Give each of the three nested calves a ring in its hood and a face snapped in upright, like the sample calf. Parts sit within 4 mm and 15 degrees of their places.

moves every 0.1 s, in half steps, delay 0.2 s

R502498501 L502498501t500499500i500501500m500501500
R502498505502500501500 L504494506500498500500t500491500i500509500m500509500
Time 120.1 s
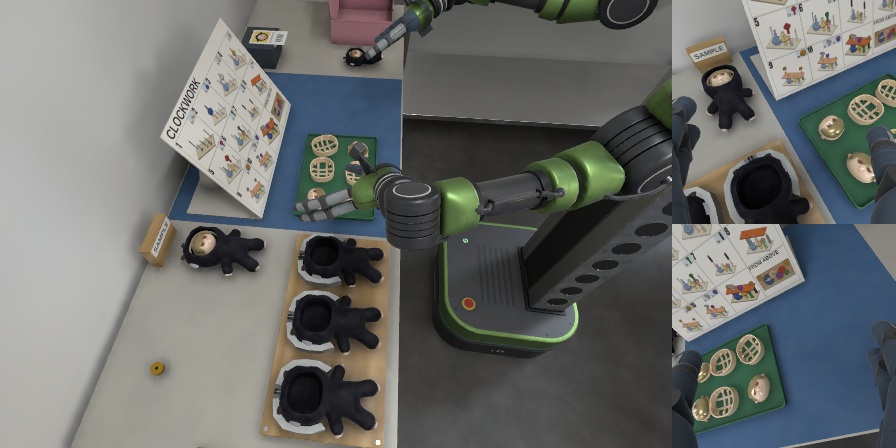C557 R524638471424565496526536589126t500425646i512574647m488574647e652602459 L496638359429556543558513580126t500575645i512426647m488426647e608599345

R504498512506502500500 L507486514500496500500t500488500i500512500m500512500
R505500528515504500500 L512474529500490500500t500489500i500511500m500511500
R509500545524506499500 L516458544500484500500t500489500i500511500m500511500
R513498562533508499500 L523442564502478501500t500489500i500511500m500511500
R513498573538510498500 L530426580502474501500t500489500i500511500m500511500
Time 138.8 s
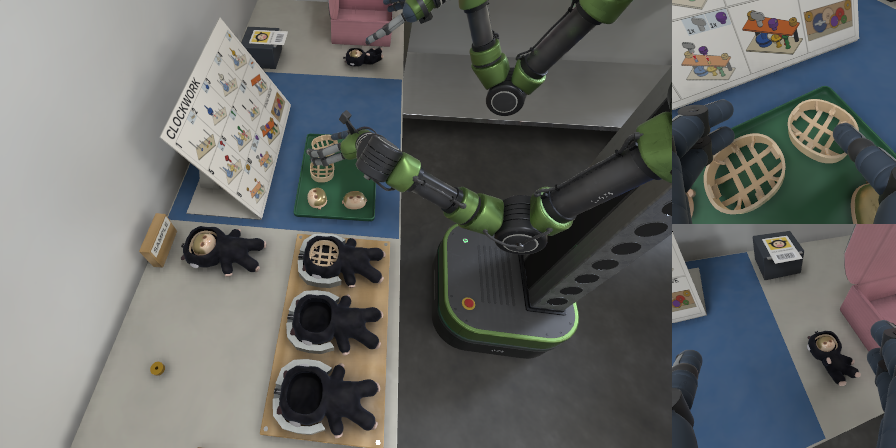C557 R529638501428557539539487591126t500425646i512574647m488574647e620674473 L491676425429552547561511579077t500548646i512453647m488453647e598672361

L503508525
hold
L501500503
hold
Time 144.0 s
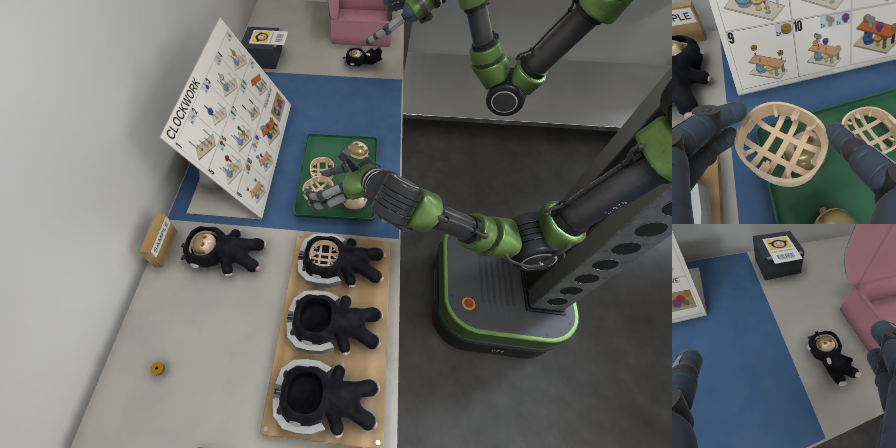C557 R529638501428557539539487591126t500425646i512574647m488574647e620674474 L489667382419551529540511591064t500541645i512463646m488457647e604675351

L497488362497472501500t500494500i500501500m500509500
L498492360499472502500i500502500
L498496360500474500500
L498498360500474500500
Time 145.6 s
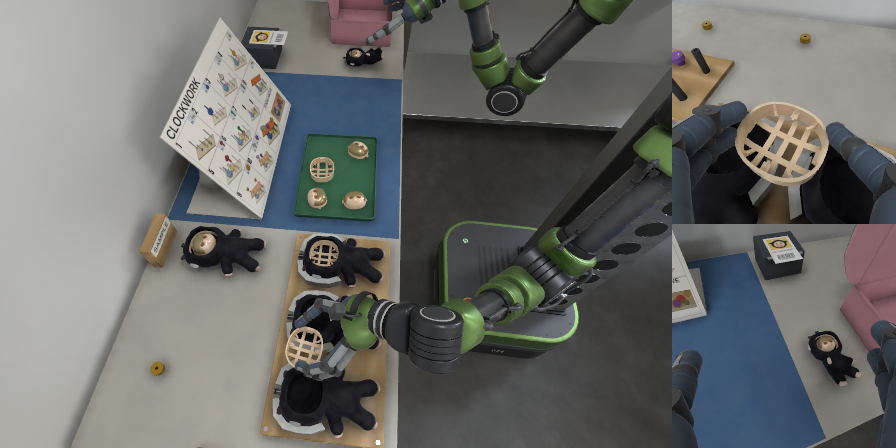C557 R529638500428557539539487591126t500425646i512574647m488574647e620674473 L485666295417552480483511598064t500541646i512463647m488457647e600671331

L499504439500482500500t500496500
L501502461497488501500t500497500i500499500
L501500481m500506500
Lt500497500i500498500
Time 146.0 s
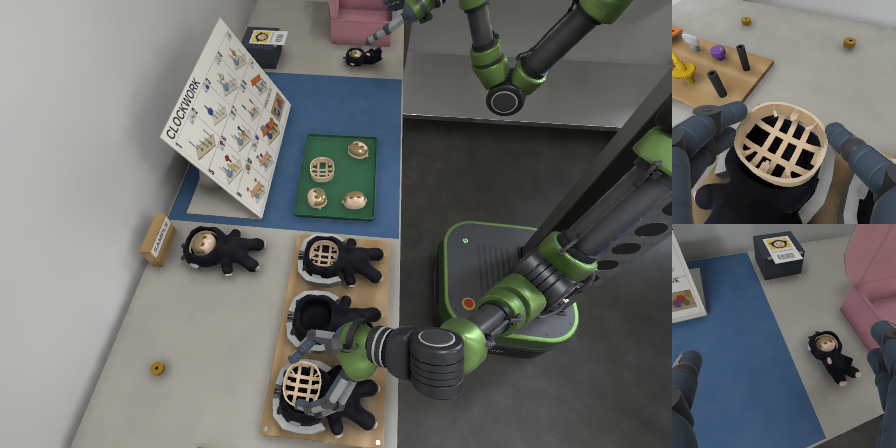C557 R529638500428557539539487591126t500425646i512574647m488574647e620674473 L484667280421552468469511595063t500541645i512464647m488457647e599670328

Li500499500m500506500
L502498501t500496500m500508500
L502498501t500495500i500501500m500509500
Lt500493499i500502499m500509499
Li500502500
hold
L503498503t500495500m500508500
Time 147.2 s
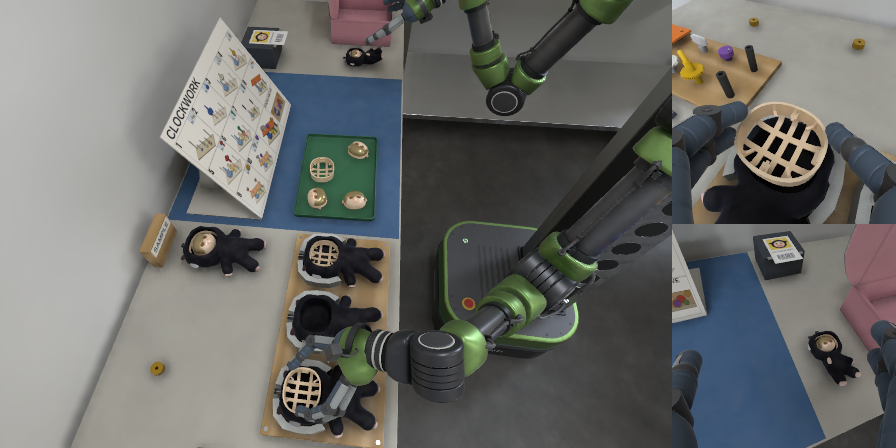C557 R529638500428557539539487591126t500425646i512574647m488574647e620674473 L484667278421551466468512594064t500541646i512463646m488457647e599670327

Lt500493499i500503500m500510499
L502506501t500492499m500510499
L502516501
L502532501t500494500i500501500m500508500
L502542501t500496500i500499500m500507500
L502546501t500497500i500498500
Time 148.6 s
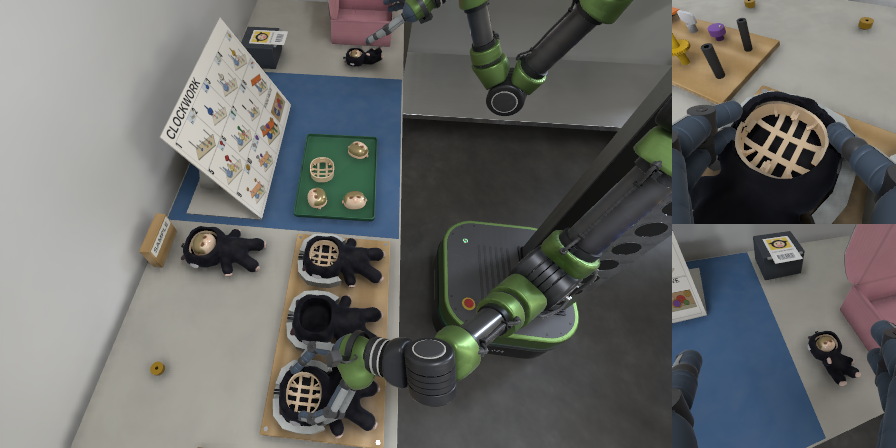C557 R529638500428557539539487591126t500425646i512574647m488574647e620674473 L484678279421551466468512594069t500543646i512458647m488456647e602671329

L501478503
L502462501
L502448501m500500499
L502448501t500498500i500502500m500502500
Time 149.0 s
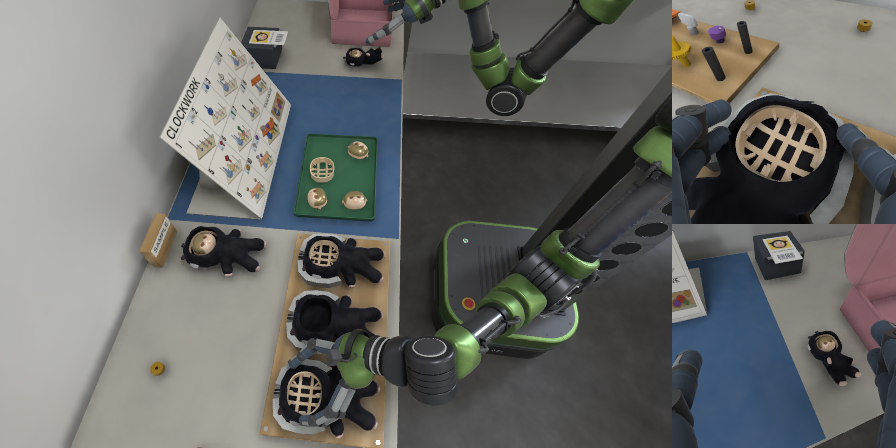C557 R529638500428557539539487591126t500425646i512574647m488574647e620674473 L484677279421551466468512594083t500551646i512452647m488451647e601671329

L502458501t500493500i500505500m500504500
L502472501t500498500i500499500m500501500
Li500498500m500499500
hold
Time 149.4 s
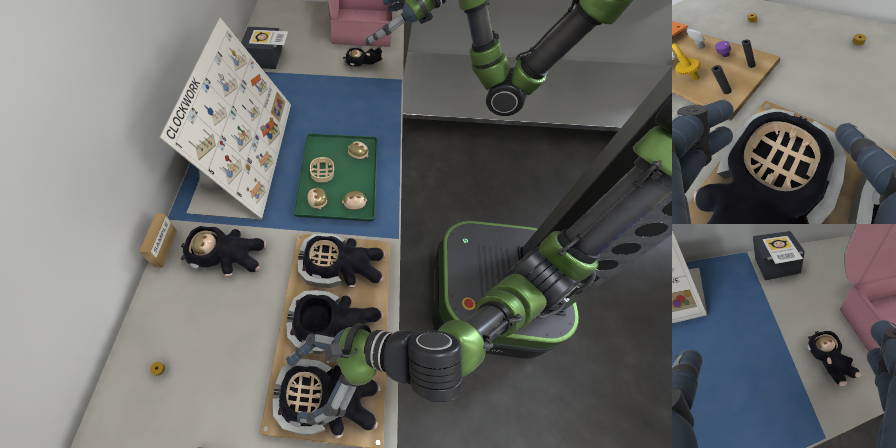C557 R529638500428557539539487591126t500425646i512574647m488574647e620674473 L484669279421551466468512594078t500548646i512454647m488453647e600670328

hold
hold
L502498516
L502498536i500501500
L505496571501502498500t500496500i500503500m500503500
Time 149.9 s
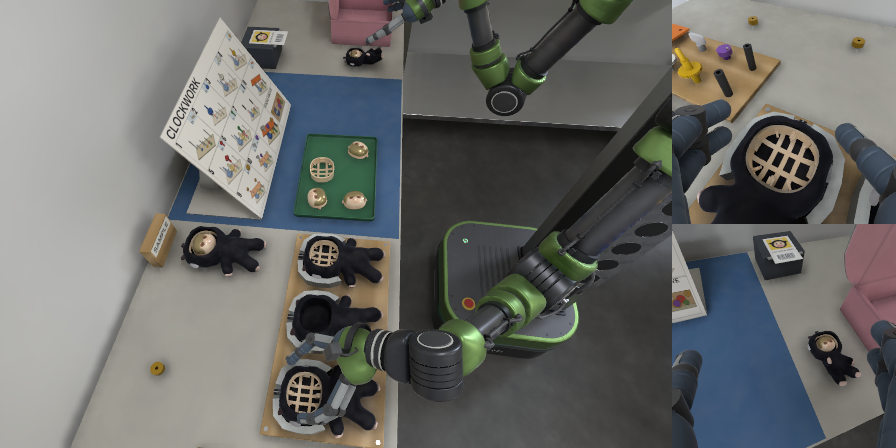C557 R529638500428557539539487591126t500425646i512574647m488574647e620674473 L484668279421551466468512594081t500550646i512452647m488451647e599670328

L506494600501504498500t500498500i500502500m500502500
L507494624t500497500i500503500m500503500
L506494635502504501500t500501500i500500501m500501500
L508494642502506501500i500499500
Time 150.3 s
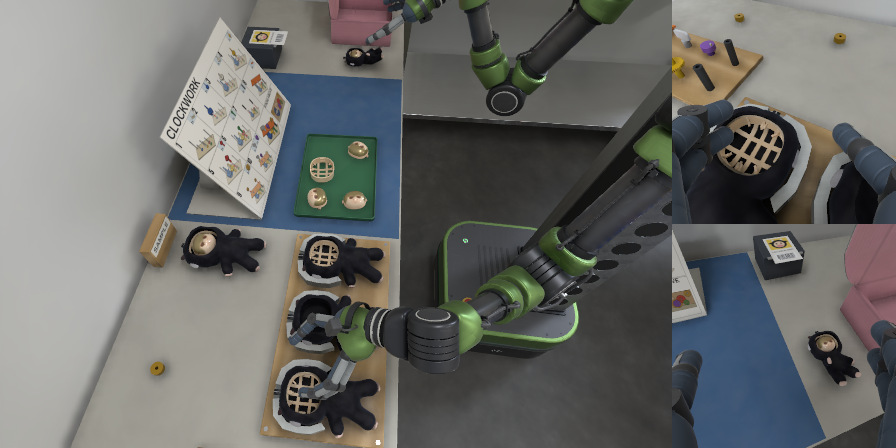C557 R529638500428557539539487591126t500425646i512574647m488574647e620674473 L485668290421552467469512594077t500547646i512453647m488453647e601672332

L509494645501506498500t500501500i500499500
L509494645501506498500
L506496646501506498500
L507500644501506498500
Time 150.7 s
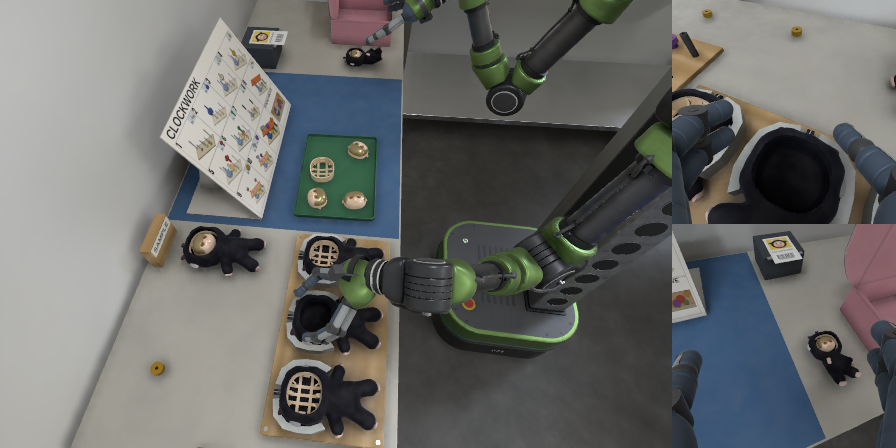C557 R529638500428557539539487591126t500425646i512574647m488574647e620674473 L486667313421553470471512595077t500548646i512453647m488454647e606675340

L507502644501506498500
L509508645501506498500
L507512644502506501500
L507516644502506501500
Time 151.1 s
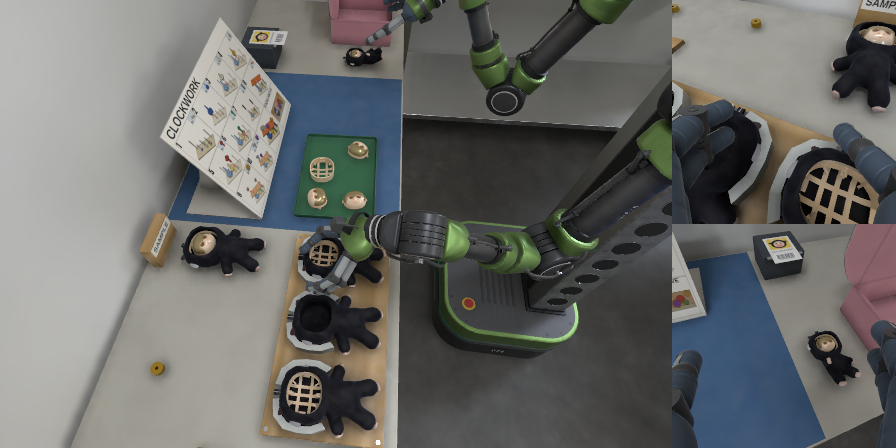C557 R529638501428557539539487591126t500425646i512574647m488574647e620674473 L486667336420554472474512596077t500548646i512453647m488454647e610676347

L507518644503506499500
L507516644501508498500
L508516642
L508516642501506498500
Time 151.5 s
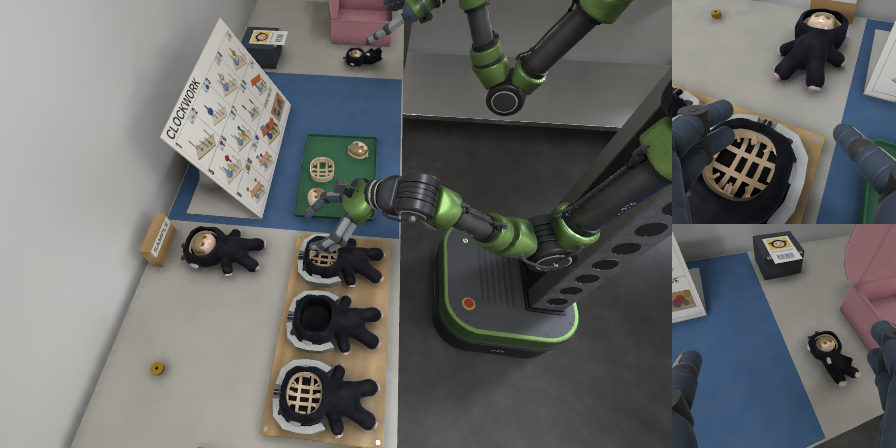C557 R529638501428557539539487591126t500425646i512574647m488574647e620674473 L487670360420554475477511597077t500548646i512453647m488454647e613677352

L508518642503506499500
L508518636503506499500
L507518629503508499500
L508518616
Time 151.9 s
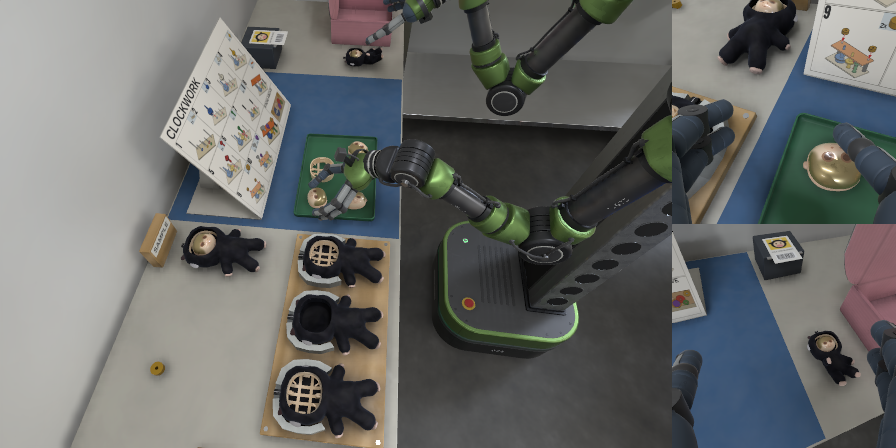C557 R529638501428557539539487591126t500425646i512574647m488574647e620674473 L488673383420555477480511597077t500548646i512453647m488454647e612677356

L506518604500506500500
L506518596500506500500
L505516587501506498500
L506514570
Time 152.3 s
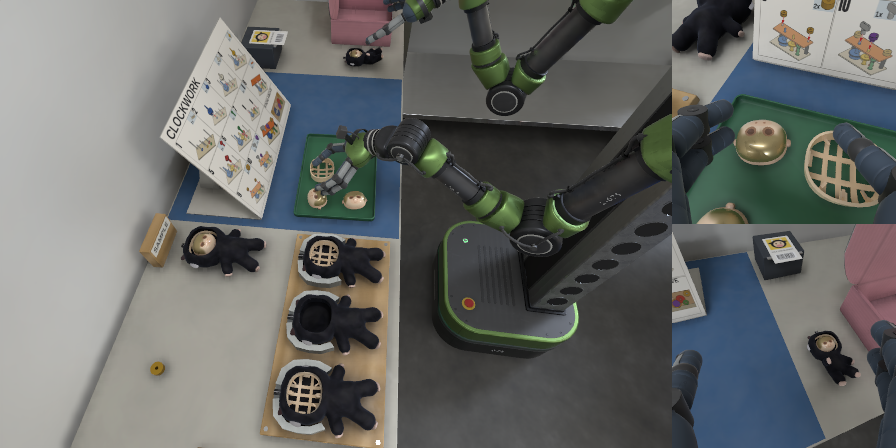C557 R529638501428557539539487591126t500425646i512574647m488574647e620674473 L489676402419555480483511598077t500548646i512453647m488454647e610676361

L505508550503504499500
L504506528
hold
hold
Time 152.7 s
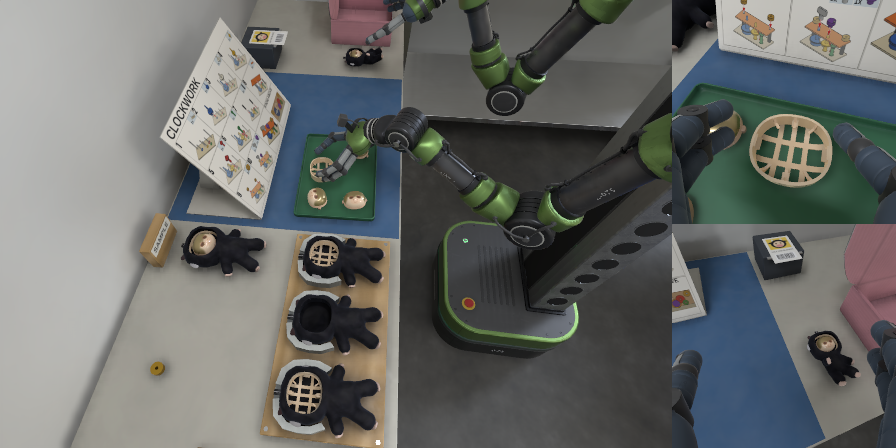C557 R529638501428557539539487591126t500425646i512574647m488574647e620674473 L489679413419556482485511598077t500548646i512453647m488454647e608675365

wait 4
L502498496
hold
hold
hold
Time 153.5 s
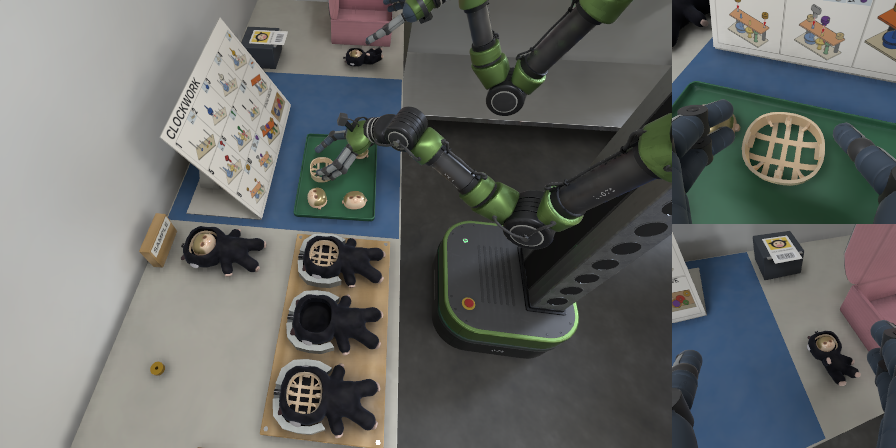C557 R529638501428557539539487591126t500425646i512574647m488574647e620674473 L489679414419556483486510598077t500548646i512453647m488454647e607675365

L501508498
L501516498497500501500
L503524499
L503524499t500496500i500504500m500504500
L503518499i500505500m500505500
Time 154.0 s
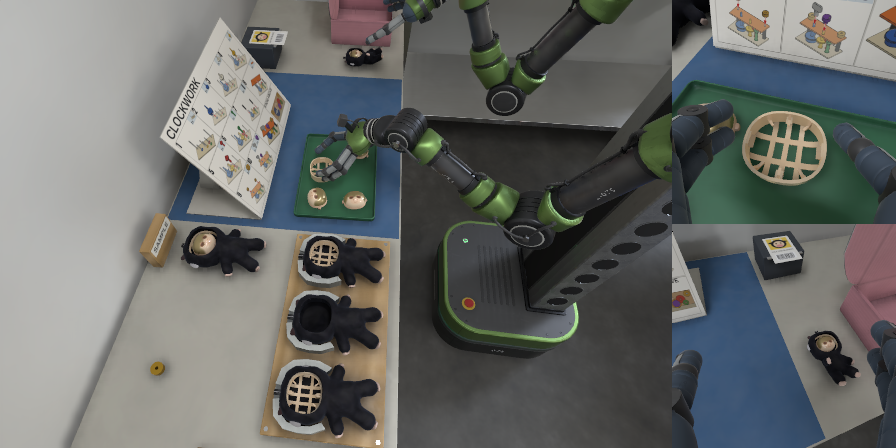C557 R529638501428557539539487591126t500425646i512574647m488574647e620674473 L489680414419556482486510598077t500548646i512453647m488454647e608675365

L501510498500502500500t500495500m500505500
Lt500495500i500505500m500505500
Lt500498500i500501500m500502500
L503500499t500495500i500503500m500504500
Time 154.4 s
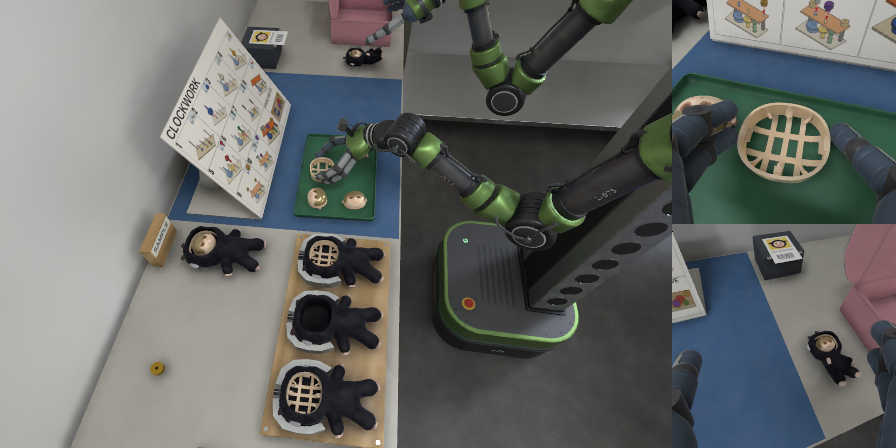C557 R529638501428557539539487591126t500425646i512574647m488574647e620674473 L489683414419556482486511598070t500544646i512457647m488457647e609675365

Lt500492499i500505499m500507499
hold
L503498499t500491499i500506499m500510499
L501490498i500505500m500512499
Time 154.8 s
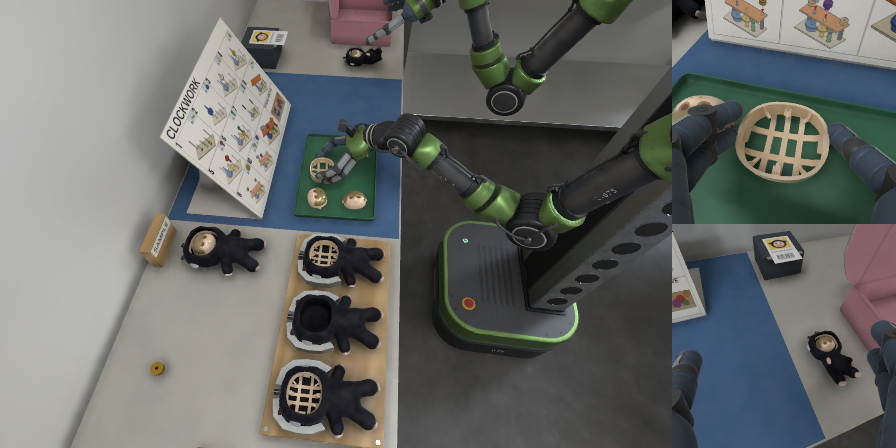C557 R529638501428557539539487591126t500425646i512574647m488574647e620674473 L489684414419556483487511598065t500542646i512461646m488458646e609675365

L501480498t500493499i500503500m500510499
L501464498t500495500i500500501m500509500
L503454499t500497500i500498501m500507500
L503454499t500498500i500497500
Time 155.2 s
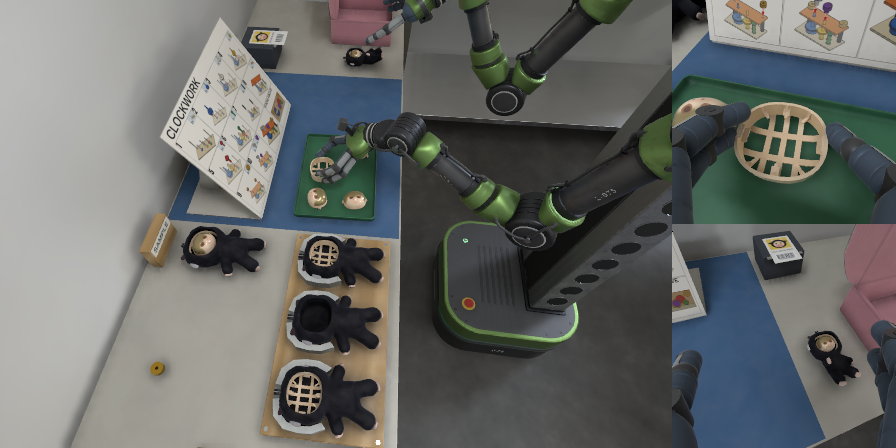C557 R529638501428557539539487591126t500425646i512574647m488574647e620674473 L489682414419556483487511598061t500540645i512466646m488457646e608675365

L500462500t500498500i500497500m500506500
L500476500t500498500
Lt500497500i500499500m500507500
Lt500494500i500502500m500509500
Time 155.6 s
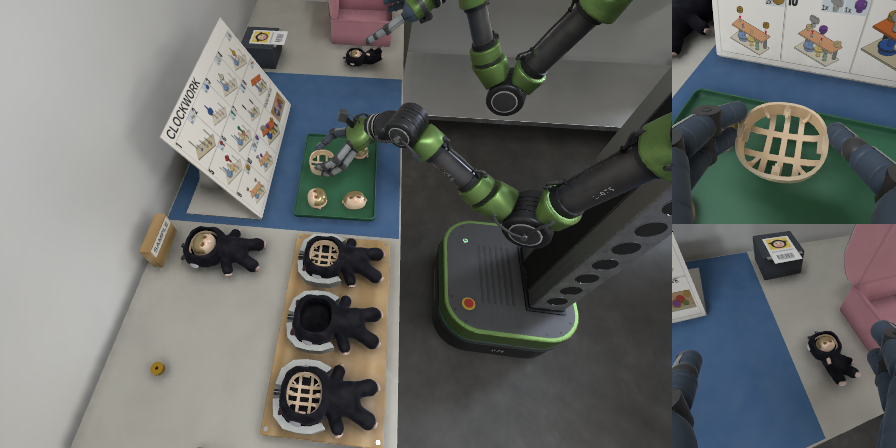C557 R529638501428557539539487591126t500425646i512574647m488574647e620674473 L489675414419556483487511598064t500542645i512463646m488457647e607675366

Lt500492499m500510499
Li500503500
Lt500493499m500509499
L502496490t500495500i500500499m500508500
L501492477t500497500i500498500m500507500
L501488451t500498500m500506500
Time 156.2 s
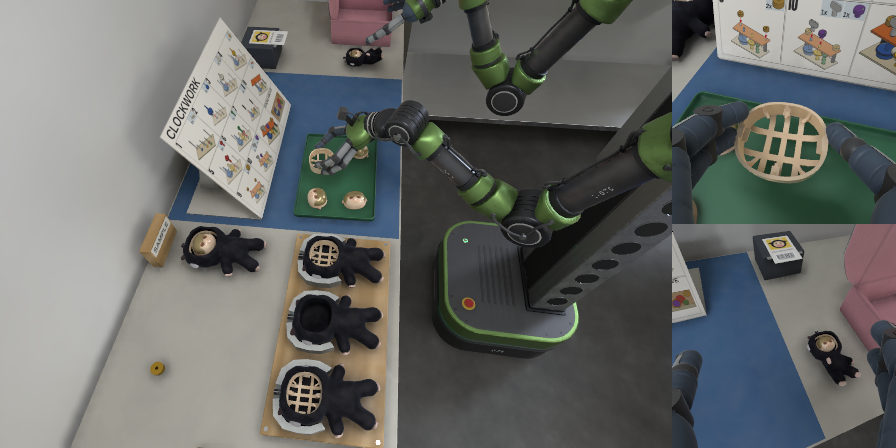C557 R529638501428557539539487591126t500425646i512574647m488574647e620674473 L489675414419556483487511598062t500541645i512465646m488457647e606674366

L501482420500502500500t500498500i500497501
L501476394500504500500t500497500i500499500
L501470374t500495500i500501500m500509499
L502470366500504500500t500494499i500502499m500510499
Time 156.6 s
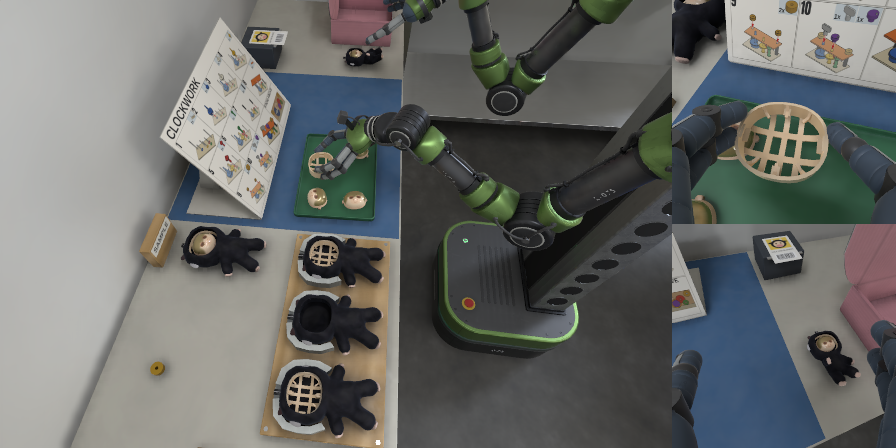C557 R529638501428557539539487591126t500425646i512574647m488574647e620674473 L489673408419556483487511599064t500542645i512463646m488457647e607675364

L501468364500504500500t500493499
L501470362500504500500m500508500
L501472362499504502500t500495500
L500478361t500496500i500499501m500507500
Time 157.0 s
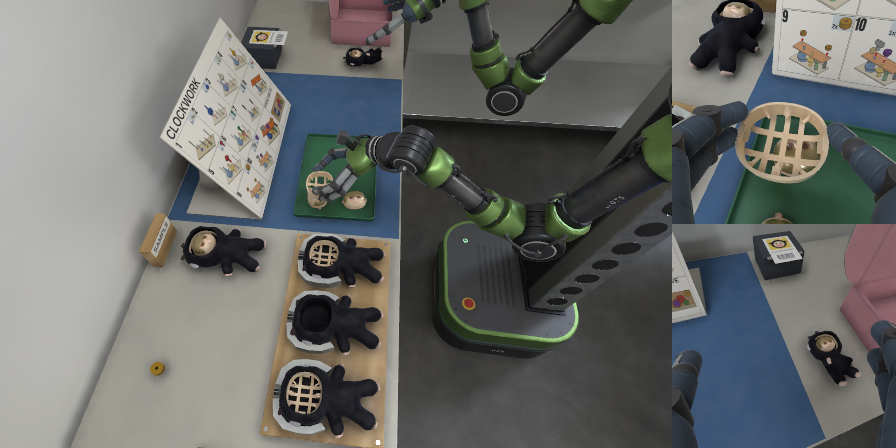C557 R529638501428557539539487591126t500425646i512574647m488574647e620674473 L489669387419556485490511599063t500541645i512465646m488458647e610676357

L500484359500504500500t500497500
L500490359500504500500i500498500m500507499
L501494357i500499500
L500498359500504500500
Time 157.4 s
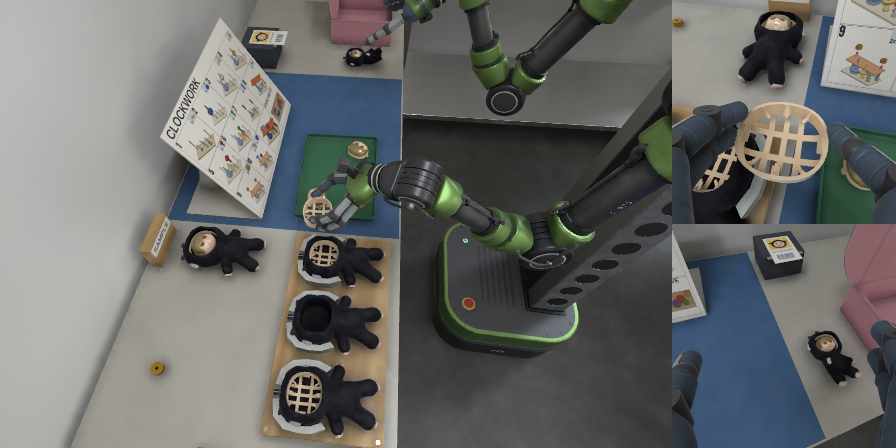C557 R529638501428557539539487591126t500425646i512574647m488574647e620674474 L489665365418556487492511599063t500541645i512464646m488457647e610677352

L500498359t500495500i500501500m500508500
L501500362500504500500
L502504366
L502506377497504501500m500508499
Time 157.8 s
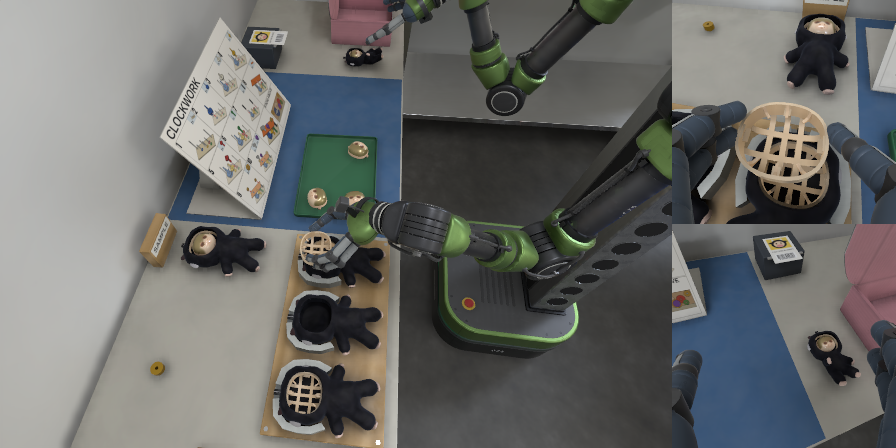C557 R529638501428557539539487591126t500425646i512574647m488574647e620674474 L488665342418556490495511599064t500542645i512463646m488458647e608676346

L502508390m500507499
L502508412
L502508434500502500500
L502504460t500496500
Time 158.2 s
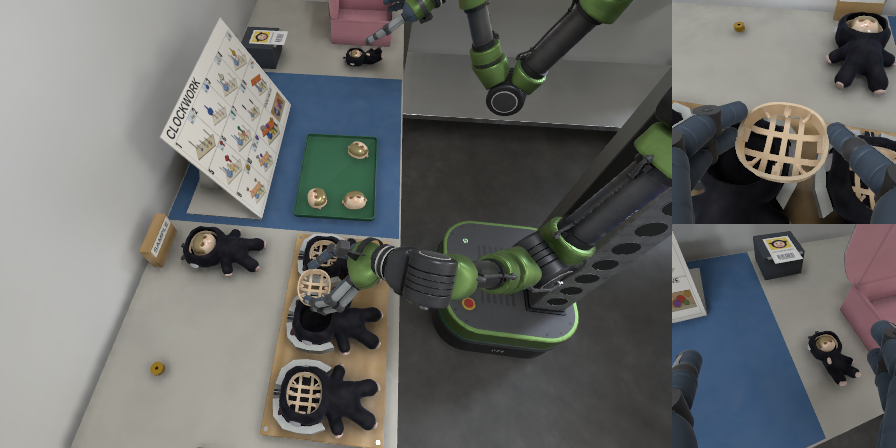C557 R529638500428557539539487591126t500425646i512574647m488574647e620674474 L488666322417556491497511599063t500542645i512464646m488458647e604674339

L500502478
hold
hold
hold
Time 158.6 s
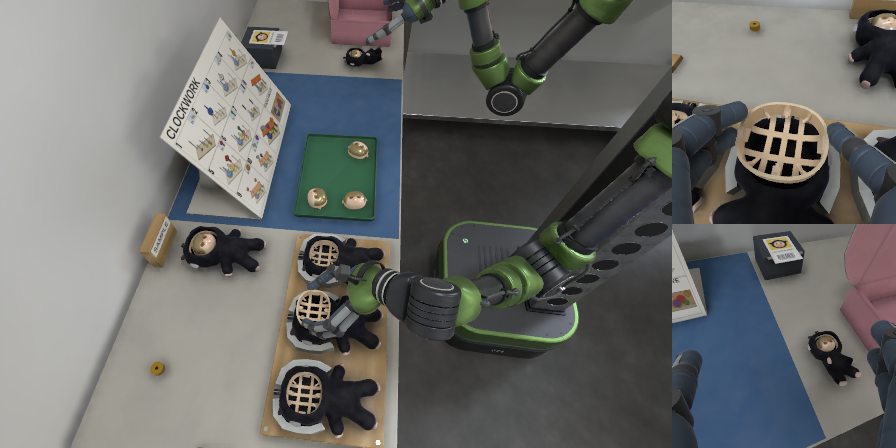C557 R529638500428557539539487591126t500425646i512574647m488574647e620674473 L488667313417556492498511599064t500542646i512464646m488458646e603673336

hold
hold
L504498502
L503498503
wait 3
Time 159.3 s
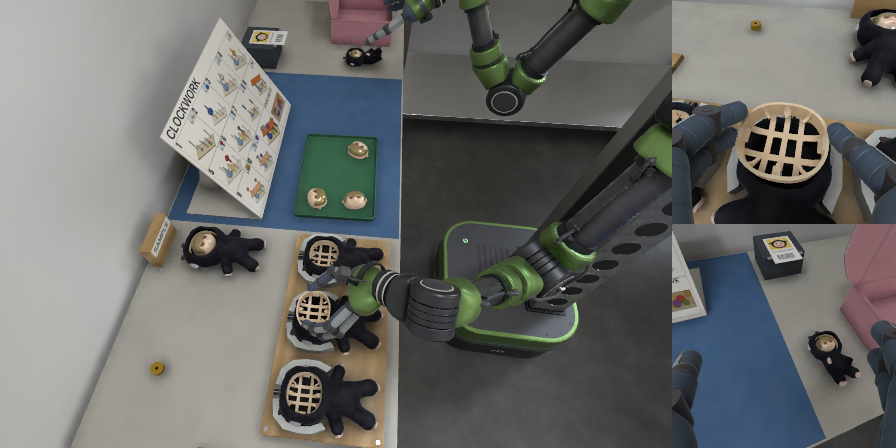C557 R529638500428557539539487591126t500425646i512574647m488574647e620674473 L488667313417556492498511599064t500542646i512464646m488458646e603673336

hold
L502504501
L502512501
L503524499
L503534499
L503540499
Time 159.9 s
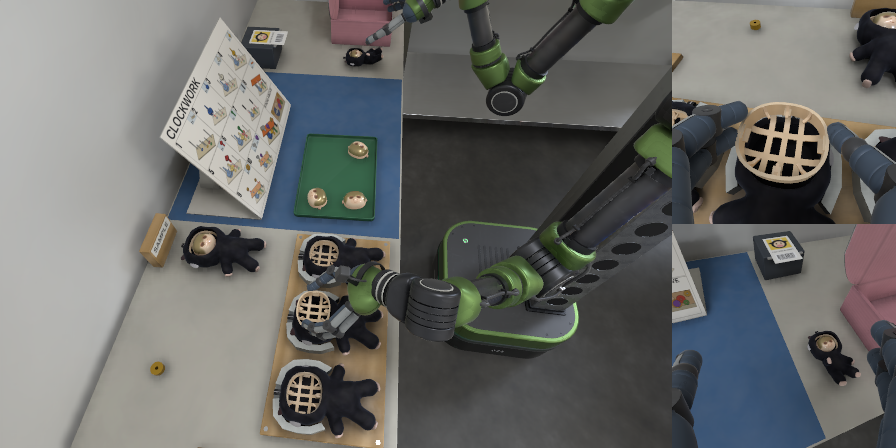C557 R529638500428557539539487591126t500425646i512574647m488574647e620674473 L488668313417556492498511599064t500542646i512464646m488458646e603673336

L502540501
L502536501
L504530502
L502522501t500494499m500507500
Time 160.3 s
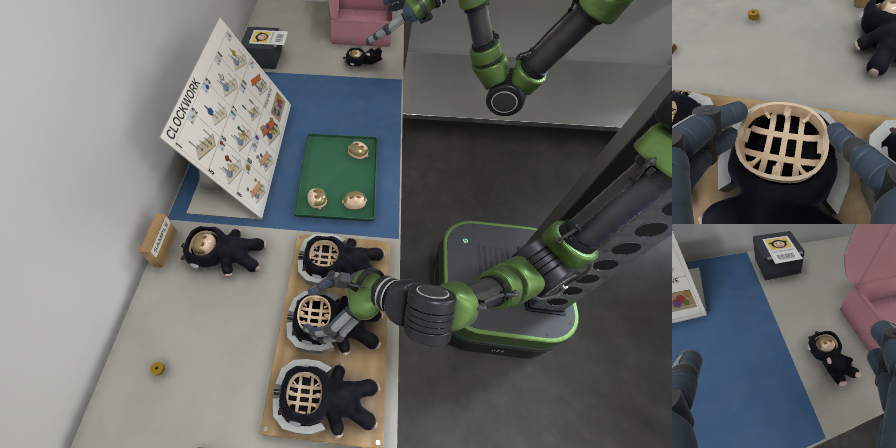C557 R529638500428557539539487591126t500425646i512574647m488574647e620674473 L488674313417556492498511599064t500542646i512464646m488458646e605674337

L502514501
Lt500498500i500497500m500504500
Lt500504500i500491500m500499500
Lt500508500i500488500m500495500
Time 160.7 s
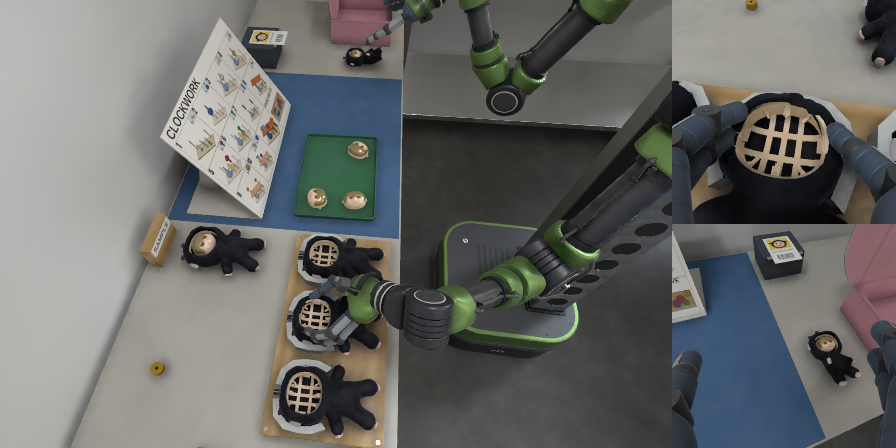C557 R529638500428557539539487591126t500425646i512574647m488574647e620674473 L488678313417556492498511599063t500541645i512464646m488457647e607675338

L502498501t500508500i500490500m500494500
Lt500507500i500494500m500494500
Lt500505500m500497500
Lt500504500m500499500
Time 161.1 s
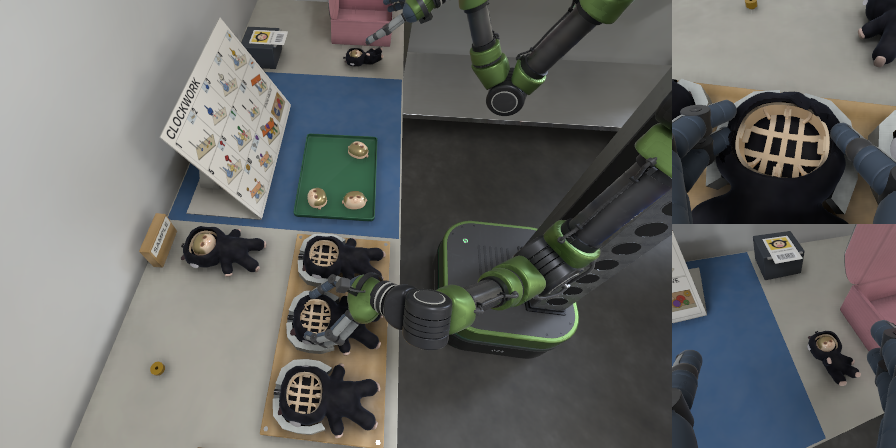C557 R529638500428557539539487591126t500425646i512574647m488574647e620674473 L488679313417556492498511599076t500547645i512454646m488454647e607675338

hold
Lt500501500
L502496501
L502488501t500497500i500502500m500502500
L502478501t500493500i500505500m500505500
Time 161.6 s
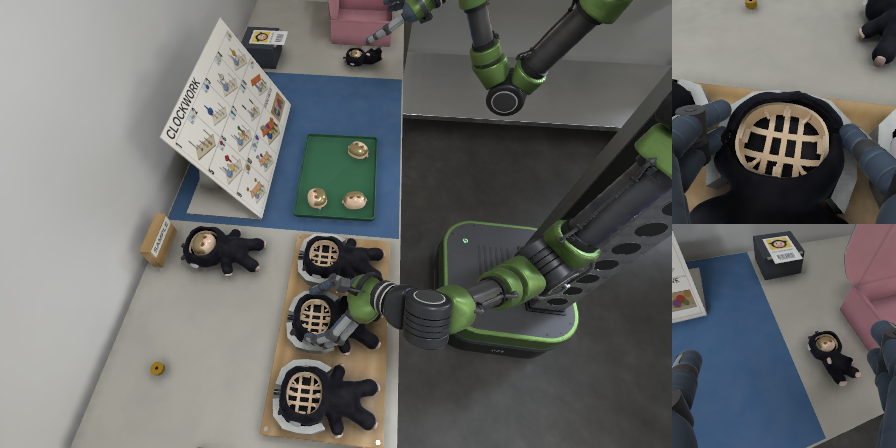C557 R529638500428557539539487591126t500425646i512574647m488574647e620674473 L488679313417556492498511599084t500552645i512452647m488451647e607675338

L502462501t500491500i500507500m500507500
L502450501i500506500
L502450501t500495500i500505500m500505500
L502458501t500505500i500494500m500495500
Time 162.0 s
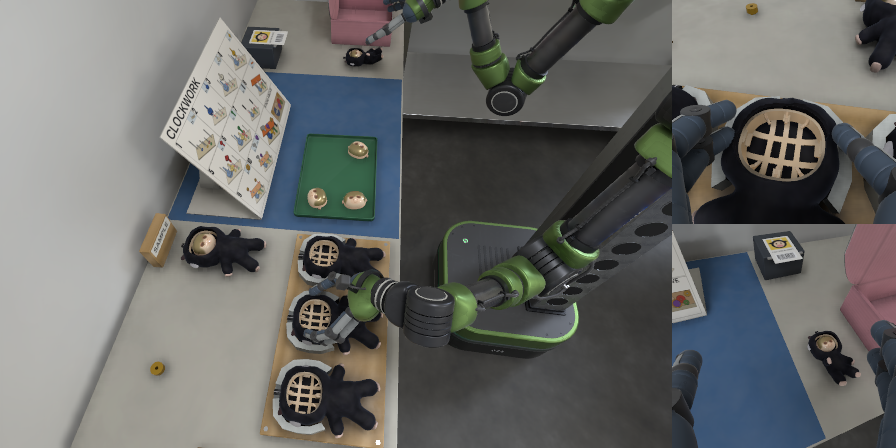C557 R529638500428557539539487591126t500425646i512574647m488574647e620674473 L488675313417556492498511599072t500546645i512457646m488456647e606675338

L502474501
hold
hold
hold
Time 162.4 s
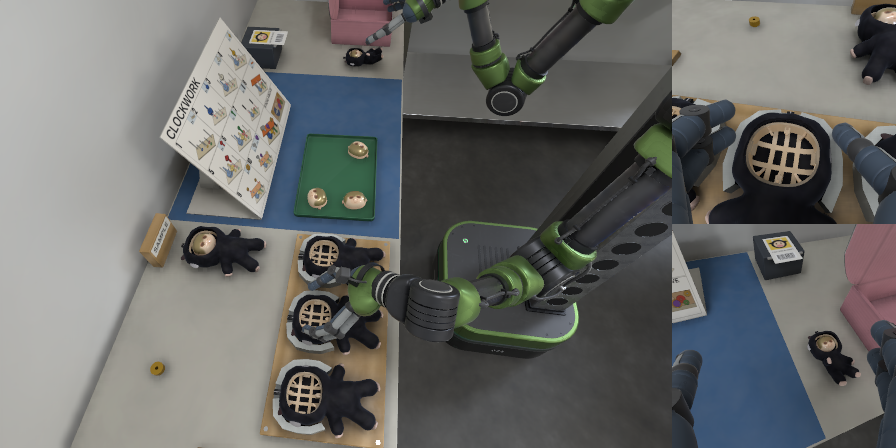C557 R529638500428557539539487591126t500425646i512574647m488574647e620674473 L488669313417556492498511599077t500548645i512453647m488453647e604674336

hold
L506496516500504500500
L512496533500508500500t500496500i500504500m500504500
L521494565500514500500t500488500i500512500m500512500
L528494594498520499500t500497500i500503500m500502500
